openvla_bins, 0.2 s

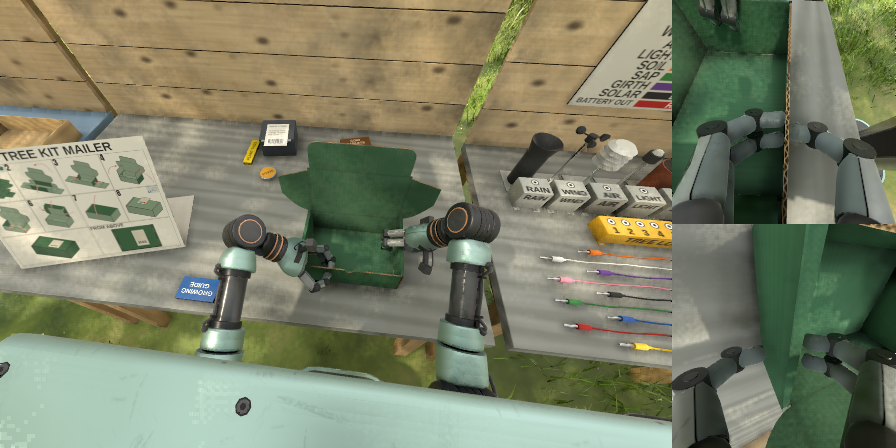R 157 59 693, -39 25 89, -91 -22 -34, 35, tips 0 -27 130, 12 25 130, -12 25 130. L -11 122 655, 74 44 51, -11 83 -55, 0, tips 0 10 128, 12 -6 130, -12 -6 129. Base. Head 7 56. Camera 661, 0 -56 -83

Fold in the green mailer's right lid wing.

135 114 102 134 119 132 48 128 134 127 128 124 128 128 124 128 128 128 128 128 128 128 0 128 128 128 128 128 128 128 128 128 128 128 128 128 128
